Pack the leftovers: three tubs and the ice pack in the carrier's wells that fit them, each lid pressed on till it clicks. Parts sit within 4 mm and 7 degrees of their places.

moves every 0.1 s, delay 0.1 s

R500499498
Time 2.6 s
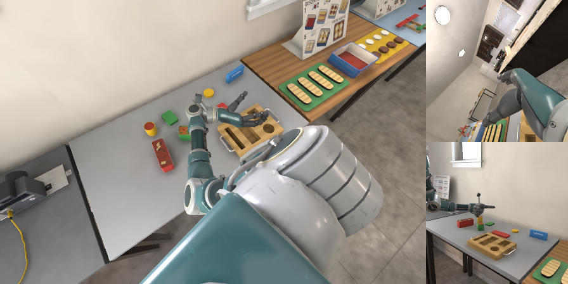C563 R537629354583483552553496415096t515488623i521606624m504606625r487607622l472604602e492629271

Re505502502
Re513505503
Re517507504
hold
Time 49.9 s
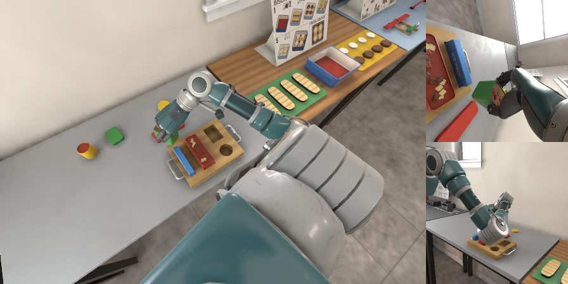C563 R460638330451585521452494413045t515516625i524576625m507576625r490543556l478542551e559615308

R545499510500516502500e541492467
R546500510500515502500t503527493m499487496
R546502511501515502500
R545505511501515502500
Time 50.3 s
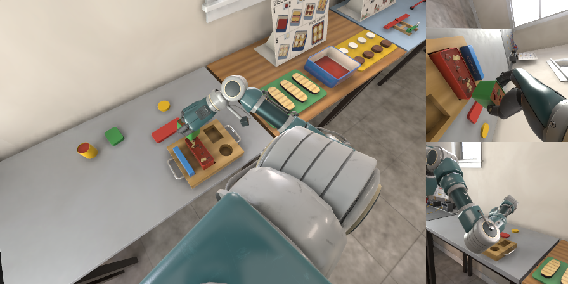C563 R480638336455583533433492427045t516516624i524576625m507576625r490543556l478542551e577611294

R543509510501514501500
R537517509501512501500
R529524507500509501500
R516525503500505500500
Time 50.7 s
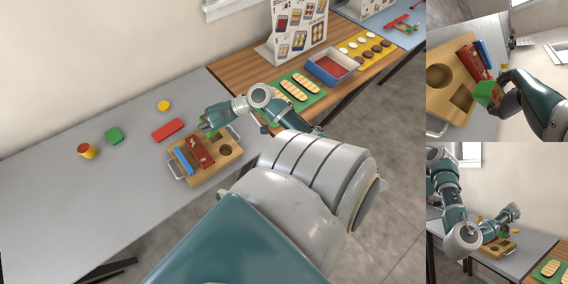C563 R497643341459581542420491441045t516516624i524576625m507576625r490543556l478542551e585610278

R506520501
R500511500
hold
hold
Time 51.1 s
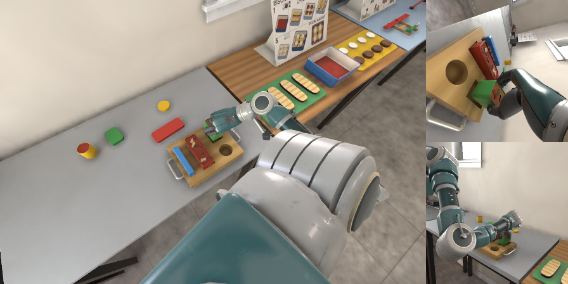C563 R500650342461581543418491443045t516516624i524576625m507576625r490543556l478542551e585612273

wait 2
R499500499
R499502499
R498504499501499500500
R499504498
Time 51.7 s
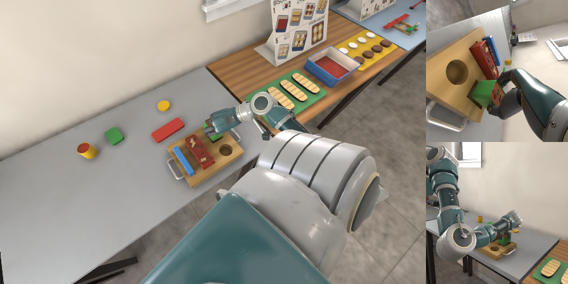C563 R500651342461581543419491443045t516516624i524576625m507576625r490543556l478542551e584612273

R500503498
R501503499
R501502499
R501501498
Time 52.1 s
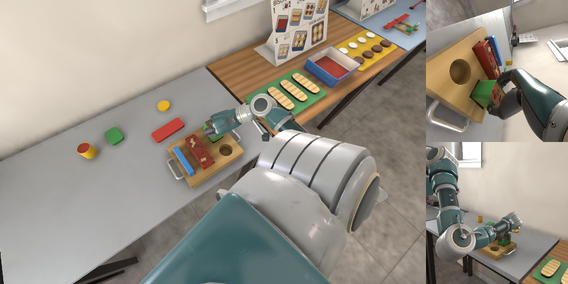C563 R500653342460581543419491442045t516516624i524576625m507576625r490543556l478542551e584612272

R501501498499500498500
R499502499499500496500
R497502500498500495500t501527494m499487497
R496503500498500494500
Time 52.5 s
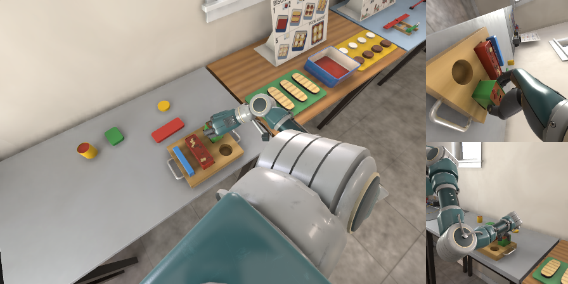C563 R500654342463583542419493442045t516516624i524576625m507576625r490543556l478542551e584612273

R496503500498500494500
R496504500498500495500
R497504500499500495500
R497504499499500496500
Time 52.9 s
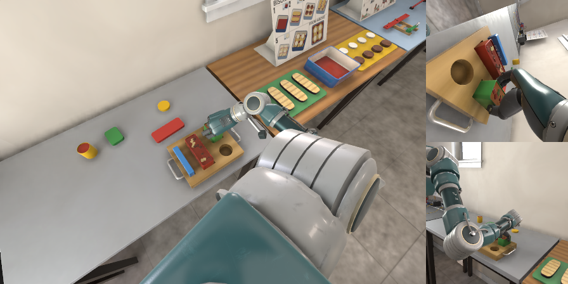C563 R499656342470587539418498442045t516516624i524576625m506576625r490543556l478542551e584611278

R497504499
R499504499500500499500
R500505499
R500505499
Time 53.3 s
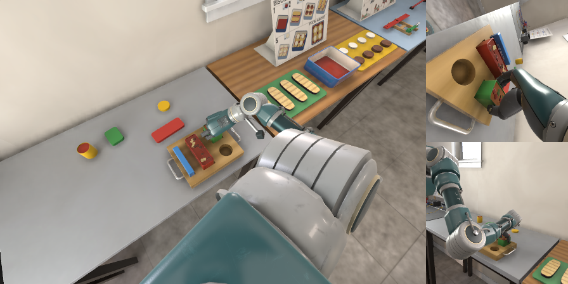C563 R499658342473588539418500442045t516516624i524576625m506576625r490543556l478542551e583611280

R499504499
R499503499
hold
hold
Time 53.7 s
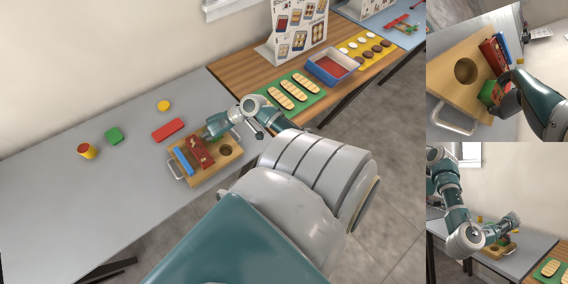C563 R499660342473588539418500442045t515516624i524576625m506576625r490543556l478542551e583612280

Rt501523495i499488498m500489497
R500499498t500510499i500495499m500495499
Rt500499500i500501500m500501500
Rt500499500
Rt500499500i500502500m500502500
Rt500499500i500502500m500502500
Rt500496500i500504500m500504500
R499495499t500494500i500506500m500506500r500499502l500499502
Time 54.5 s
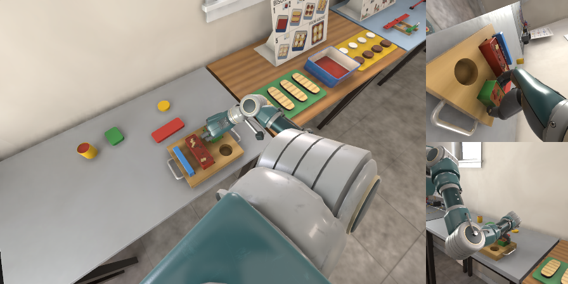C563 R499660342473588539418500442052t515513624i524579625m506579626r490543556l478542551e583612280

R499488499t500494500i500507500m500507500r500499504l500499503
R495478499t500497500r500497505l501497504
R488468498i499502500m500502500r500499506l501499505
R475467496500501500500r500500504e494501515
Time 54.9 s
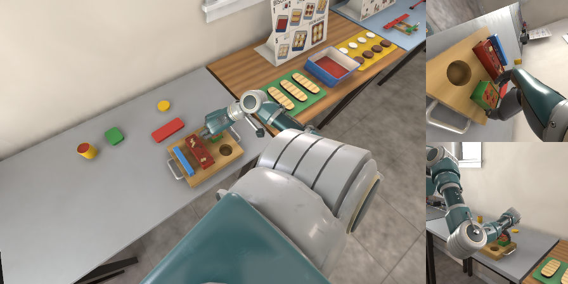C563 R497653342473588539418501442065t515507624i524586625m506586626r490540560l478539555e584610281

R462474494r500501503l500500503
R452483492501502501500t500501500r500500502
R448492492r500500502l500500502
R448498491500502501500
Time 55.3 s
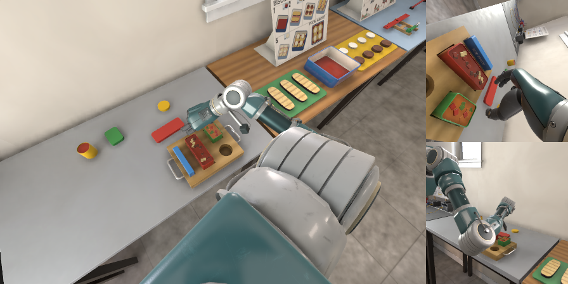C563 R481643339474588540417501444064t515507624i523586625m506586626r490541565l478539558e578612289

R448501491500502501500r500500501e460521513
R448501490501502501500e456522509
R447501490e455519507
R448501490501501501500e454516506
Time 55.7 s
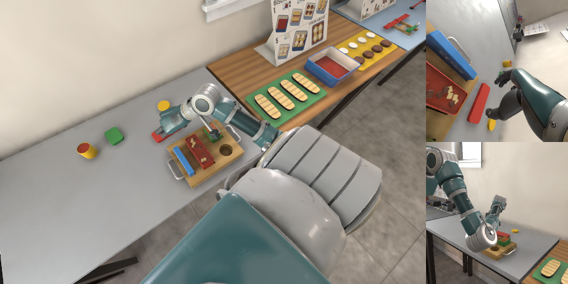C563 R459644336475587542415501447064t515507624i523586625m506586626r490541566l478539559e561621296

R448502490501502501500e454514503
R449502490501502501500e453512501
R449501491501502501500
R449501491501502501500
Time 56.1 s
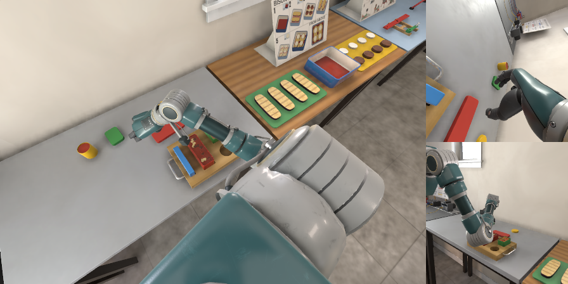C563 R437645333475587543414501449064t515507624i523586625m506586626r490541566l478539559e541627298

R449501490501502501500
R449501490501502501500
R448501490501502501500
R448501490501502501500e459491507
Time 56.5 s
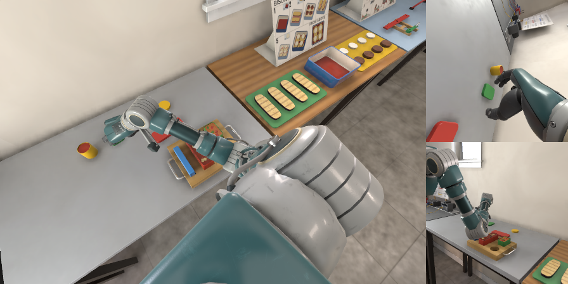C563 R415646330476586545412501452064t515507624i523586625m506586626r490541566l478539559e521628297

R449501490e464484519
R450502491501501501500e466478524
R450503492501502501500e463476520
R451504492501502501500e460479507
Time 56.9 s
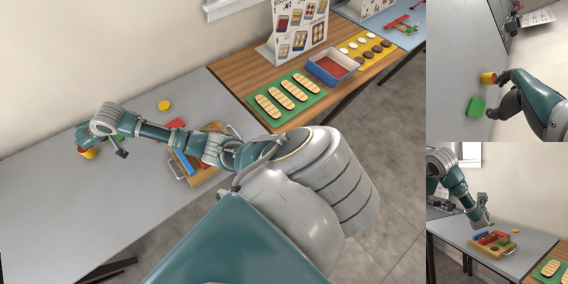C563 R393647326477586546411501454064t515507624i523586625m506586626r490541566l478539559e504622303

R454505492
R463507492500501501500
R477510495
R490509497
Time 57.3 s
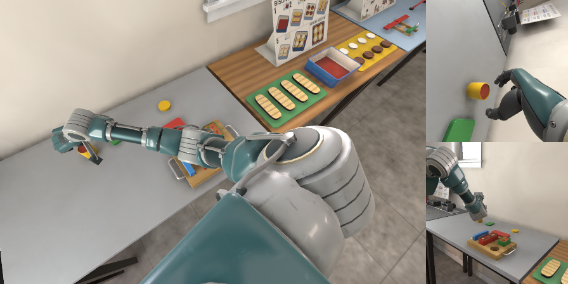C563 R375650324478585547410501457064t515507624i523586625m506586626r490541566l478539559e488615303

R498504499
R500500499
hold
hold
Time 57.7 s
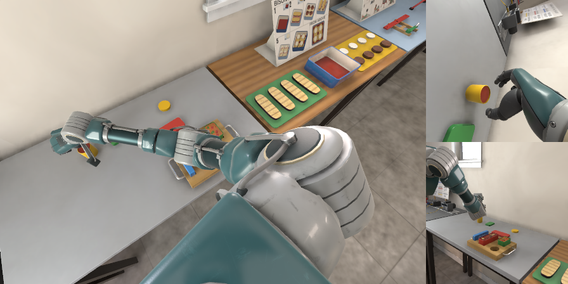C563 R373652323478585547410500456064t515507624i523586625m506586626r490541566l478539559e485614302

hold
R500505498
R500510498
R500517498
R500521498
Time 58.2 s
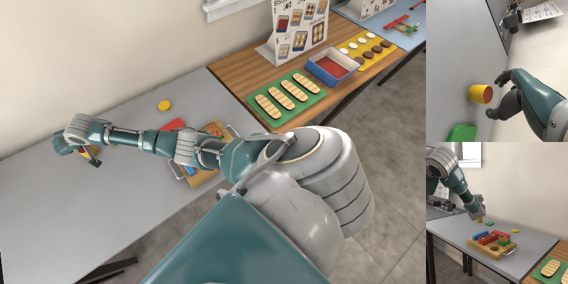C563 R373655323478585547410500457064t515507624i523586625m506586626r490541566l478539559e485614301

R500519498
R500513499
R500506499
hold
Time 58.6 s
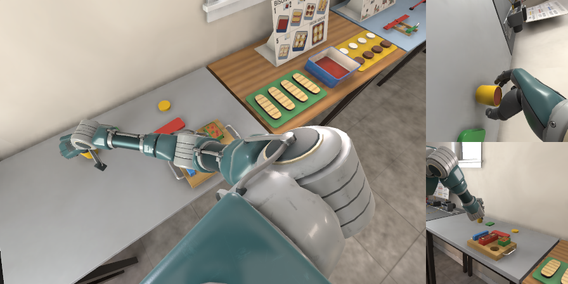C563 R373662323478585547410501457064t515507624i523586625m506586626r490541566l478539559e485615299

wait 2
R500501499t500505500i500495500m500495500
hold
R500501499t500505500i500495500m500495500
Rt500504500i500495500m500495500
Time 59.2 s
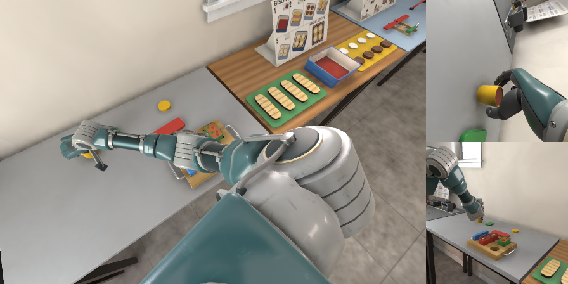C563 R373663323478585547410500457057t515511624i523582625m506583626r490541566l478539559e485615299

Rt500504500i500495500m500495500
Rt500504500i500495500m500495500
Rt500504500i500495500m500494500
Rt500499500i501500500m500498500
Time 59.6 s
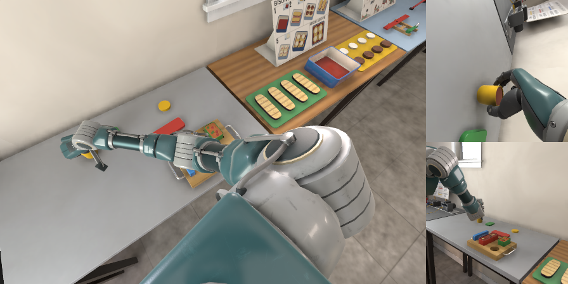C563 R373663323478585547410500456048t515514625i524578626m506577626r490541566l478539559e485615299

Rt500510499i500496500m500496499r500500499l501500499
Rt501520496i499492498m500492497r500500497l501500497
Rt502528494i498487497m499488496
Rt502526494r500500497l501500497
Rt502527494i499485498m500486496r500500497
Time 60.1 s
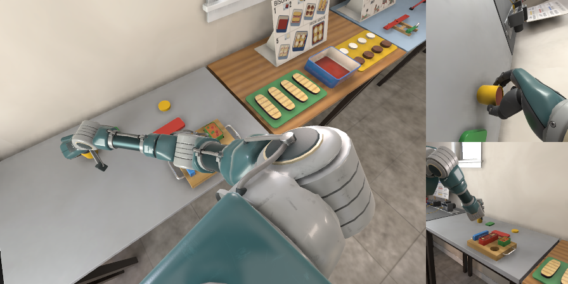C563 R373663323478585547410500456044t515516624i524576625m506575625r490541563l479539557e485615299

Rl500500498
R501498498r500500497l500500498
R501493498
R500486499i498486497m499487496r500501497l500501498
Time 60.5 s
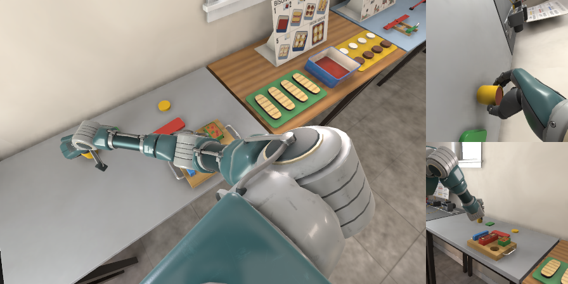C563 R373663323478585547410500456044t515516624i524576626m507575625r490540560l479539554e485615299

R500475499
R500465499
R500457498r499501498l500501499
R500453498
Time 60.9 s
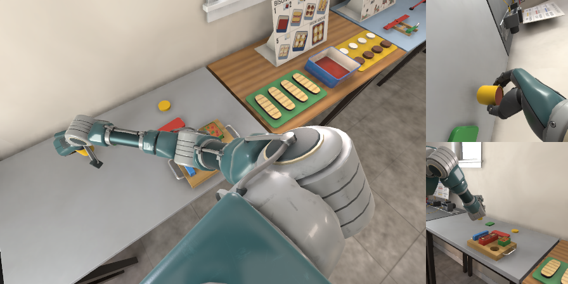C563 R373653323477585547410500456044t515516624i524576626m506575625r490541557l479540552e485614301

R501451498
R501452498
R500455499
R500461499e492484512
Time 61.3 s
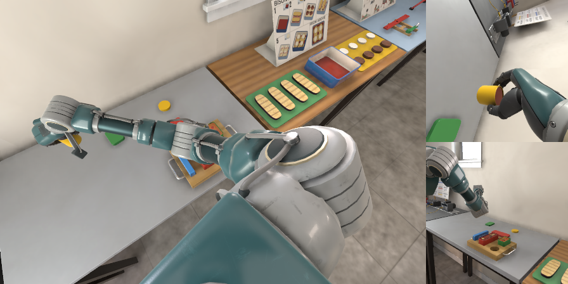C563 R373633323477585547410500456044t515516624i524576626m506574625r490542556l478541552e484610305

R500471498e495484513
R500481498e497487511
R500491498
hold
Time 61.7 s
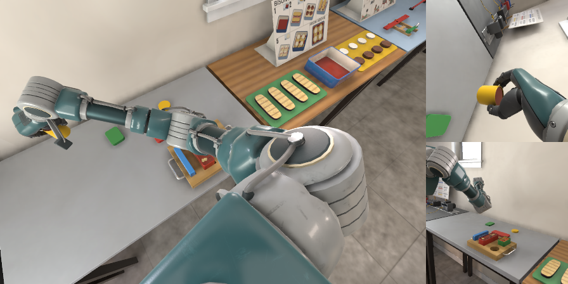C563 R373620323477585547410500457044t515516624i524576626m506574625r490542556l478541552e482604310

hold
R508500499
R518502499
R532505499501500501500e530507517
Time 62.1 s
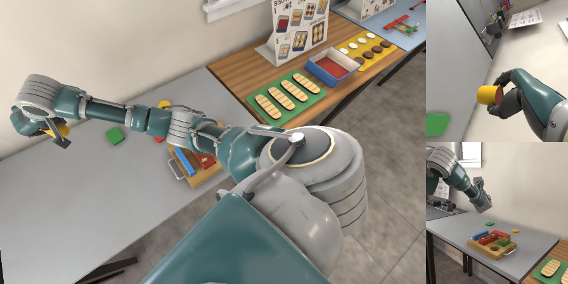C563 R375620323477585547410500456044t515516624i524576626m506574625r490542556l478541552e483604311

R542507498501501501500
R548509499e543518508
R549509498500501501500e544519502
R549509499501501501500e547515502
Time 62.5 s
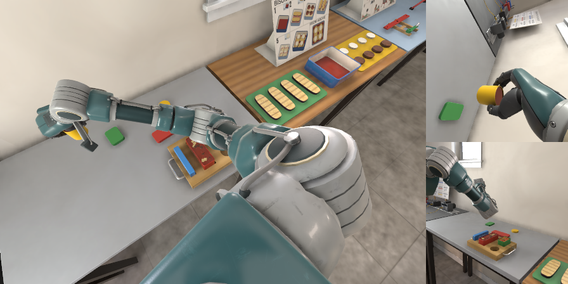C563 R391622323477584548410500457044t515516624i524576626m506574625r490542556l478541552e498610316

R549509499501501501500
R549509499501501501500
R549509498501501501500
R549508499501501501500
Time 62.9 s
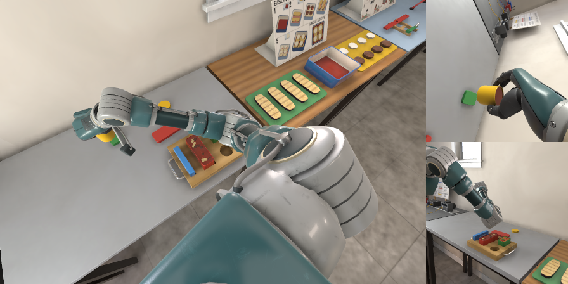C563 R411626323475583550409498458044t515516624i524576626m506574625r490542556l478541552e519616317

R549509499501501501500
R549509499501501501500
R549509498502501501500
R549508498
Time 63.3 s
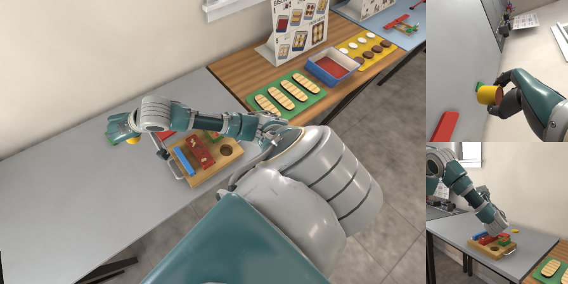C563 R432630323474582551409496459044t515516624i524576626m506574625r490542556l478541552e543615316

R549508498501502501500
R549509499501502501500
R549509499501501501500
R547508499502501501500e553459489
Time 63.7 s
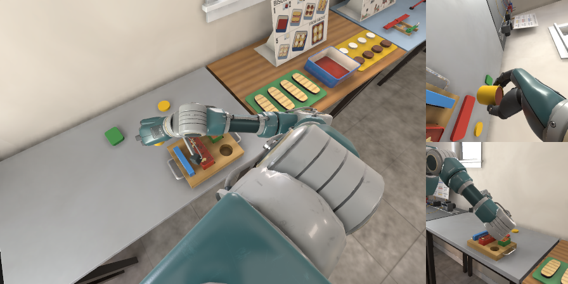C563 R453634323474580553408495461044t515516624i524576626m506574625r490542556l478541552e568605313

R545508498
R541507498501501500500
R537506498501501500500
R535507498501501501500e529471476
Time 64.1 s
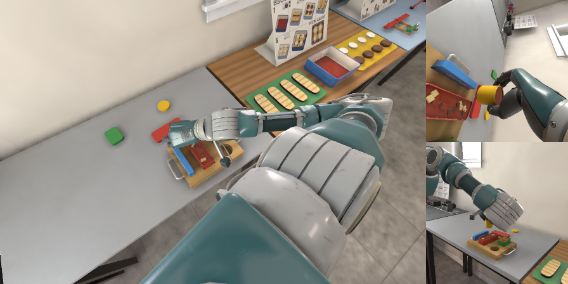C563 R472636323473579555408495462044t515516624i524576626m506574625r490542556l478541552e587586308

R537507498e529480464
R540507499501502500500e527482459
R536507499502502500500e522481465
R528507499e516489468
